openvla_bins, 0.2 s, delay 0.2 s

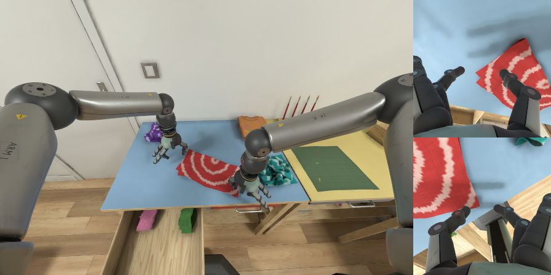R 153 228 594, 4 67 74, 88 33 -35, 44, tips 0 -32 144, 23 103 129, 0 30 146, -23 102 129. L -164 91 722, 1 73 69, 94 -23 23, 66, tips 0 43 144, 23 -102 129, 0 -41 146, -23 -101 130. Base. Camera 1408, 0 -73 -69

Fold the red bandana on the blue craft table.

128 128 128 128 128 128 88 128 128 128 128 128 128 128 128 128 128 128 128 135 131 128 128 110 111 135 128 128 128 128 128 128 128 128 128 128 128 128 128 128 128
